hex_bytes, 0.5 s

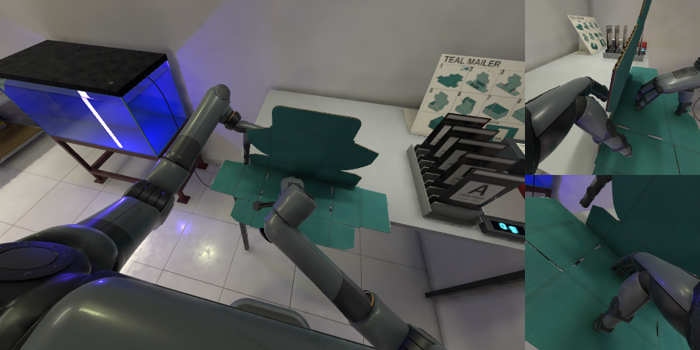R 77 575 338, 2 100 7, 15 -7 99, 96, tips 17 -10 121, 29 106 123, 6 105 125, -18 107 121. L -2 509 475, 25 80 -54, -94 6 -34, 91, tips 18 11 123, 27 -89 127, 6 -105 124, -18 -105 121. Base. Camera 1369, 0 79 61, 100 0 0

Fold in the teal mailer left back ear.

8008008008008008001D98008008008008008008008207F680080080057488B6219F29C24B71BE7F678381680F7727E380082F7FF80C853801800800800
